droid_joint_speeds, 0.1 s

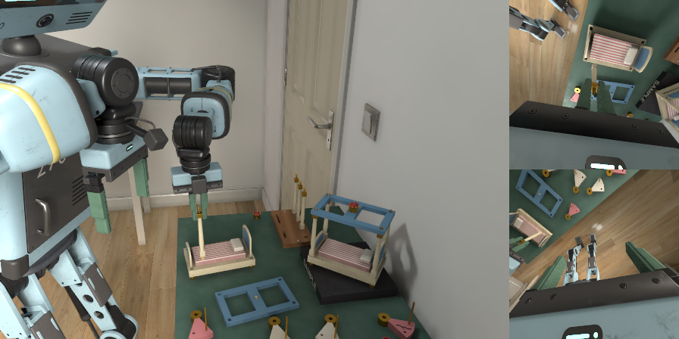R joints 114 49 -80 121 -73 102 -105, 362 -203 1160, 0 -1 -100, 0 -100 1, 110. L joints 101 23 -96 110 -93 85 28, 386 53 996, 1 0 -100, 86 51 1, 12. Torso joints 499. Base. Camera 707 -703 1496, -22 88 -43, 97 24 1

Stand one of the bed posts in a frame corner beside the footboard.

[0.00, 0.00, 0.00, -0.01, 0.00, 0.00, 0.00, 0.00, -0.10, -0.08, -0.08, 0.12, -0.14, -0.06, 0.22, 0.95, 0.000, 0.000, 0.000, 0.00]
